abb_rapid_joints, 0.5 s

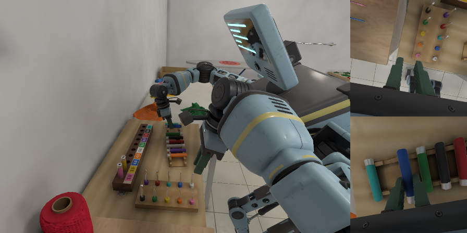R joints 135 38 -112 87 -67 93 35, 512 -253 54, -33 -6 -94, -16 99 0, 16. L joints 151 61 -87 132 -74 97 -108, 395 251 226, 26 1 -97, 1 -100 -1, 21. Torso joints 347. Base. Camera 441 647 567, 5 -89 -45, -100 -8 4
T_ROB_R: MoveAbsJ [135.0,38.1,-112.2,87.2,-67.1,92.9,35.3], vmax, fine, tool0;
T_ROB_R: g_MoveTo 16.4;
T_ROB_L: MoveAbsJ [151.0,61.4,-87.1,132.2,-74.3,97.4,-107.7], vmax, fine, tool0;
T_ROB_L: g_MoveTo 21.0;
Set_torso [346.7];
Set_base [0.0,0.0,0.0];

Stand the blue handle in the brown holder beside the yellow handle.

T_ROB_R: MoveAbsJ [137.3,40.3,-100.3,94.0,-70.3,77.4,23.2], vmax, fine, tool0;
T_ROB_R: g_MoveTo 0.4;
